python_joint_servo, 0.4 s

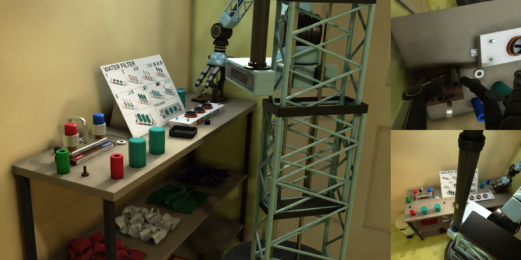R joints 14 50 28 102 -29 37 -97, 709 95 946, -5 7 -100, -58 81 9, 23, tips 0 -26 176, 30 124 157, 0 20 178, -30 123 159. Torso joints 636. Camera -1373 762 1400, 92 -25 -30, -25 -97 3
arm.servo_j([0.252, 0.871, 0.493, 1.789, -0.501, 0.652, -1.685])
arm.gripper.move(0.023)
arm.move_thumb(0.000, -0.026, 0.176)
arm.move_index(0.030, 0.124, 0.157)
arm.move_middle(0.000, 0.020, 0.178)
arm.move_ring(-0.030, 0.123, 0.159)
torso.move(0.636)

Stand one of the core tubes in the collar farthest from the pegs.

arm.servo_j([0.248, 0.879, 0.487, 1.788, -0.506, 0.643, -1.682])
arm.gripper.move(0.011)
arm.move_thumb(0.000, -0.019, 0.176)
arm.move_index(0.030, 0.125, 0.156)
arm.move_middle(0.000, 0.014, 0.178)
arm.move_ring(-0.030, 0.124, 0.157)
